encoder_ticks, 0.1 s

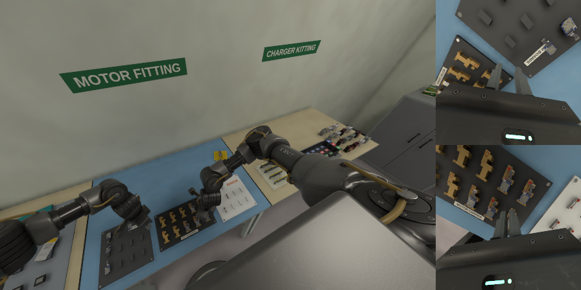R joints 65 19 -114 104 -51 -38 122, 403 -88 48, 18 16 -97, 69 -73 0, 6. L joints 62 22 -95 84 -72 -23 87, 466 169 49, -3 0 -100, 88 48 -3, 28. Torso joints 904. Base. Camera 123 -35 796, 63 -31 -71, -44 -90 0
2792,2261,756,3228,1473,1613,3435,6,2750,2299,971,2999,1229,1792,3042,28,904,0,0,2048

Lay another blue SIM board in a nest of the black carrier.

2787,2191,767,3175,1450,1627,3452,6,2750,2330,995,2945,1230,1821,3251,28,905,0,0,2048
